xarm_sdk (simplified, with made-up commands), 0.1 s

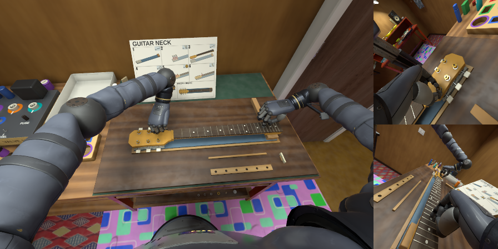R 469 -396 931, -7 34 -94, 9 94 33, 0, tips 21 44 80, 19 40 121, 6 43 75, -10 40 66, -22 39 60. L 521 49 922, -1 -1 -100, 89 -45 0, 1, tips 16 -35 124, 16 -58 124, 6 -45 63, -10 -43 56, -22 -42 51. Base. Head -9 54. Camera 122 -11 1492, 58 -9 -81, -16 -99 0
right.set_servo_cartesian([468.8, -395.8, 931.3, 160.6, -5.2, 176.6])
right.set_gripper_position(0)
right.move_thumb(21.0, 44.2, 80.2)
right.move_index(18.7, 40.0, 120.9)
right.move_middle(5.8, 43.2, 74.5)
right.move_ring(-10.0, 40.2, 66.0)
right.move_little(-22.0, 38.8, 60.1)
left.set_servo_cartesian([521.2, 48.8, 922.2, -179.8, 0.6, 63.1])
left.set_gripper_position(12)
left.move_thumb(16.3, -35.0, 123.7)
left.move_index(16.2, -57.8, 124.2)
left.move_middle(6.5, -44.7, 62.6)
left.move_ring(-9.7, -42.9, 55.9)
left.move_little(-21.8, -41.5, 51.1)
base.move(0.0, 0.0, 0.0)
head.move(-9.0, 54.0)

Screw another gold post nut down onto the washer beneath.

right.set_servo_cartesian([468.5, -396.6, 927.3, 160.7, -5.4, 176.5])
right.set_gripper_position(2)
right.move_thumb(21.0, 44.3, 80.3)
right.move_index(18.6, 38.2, 119.9)
right.move_middle(5.8, 43.1, 74.6)
right.move_ring(-10.0, 40.2, 65.9)
right.move_little(-22.5, 38.3, 60.5)
left.set_servo_cartesian([522.5, 48.6, 922.2, -180.1, -0.1, 56.1])
left.set_gripper_position(0)
left.move_thumb(16.3, -36.0, 123.7)
left.move_index(16.2, -56.8, 124.2)
left.move_middle(6.5, -44.8, 62.5)
left.move_ring(-9.8, -43.1, 55.7)
left.move_little(-21.2, -40.7, 51.9)
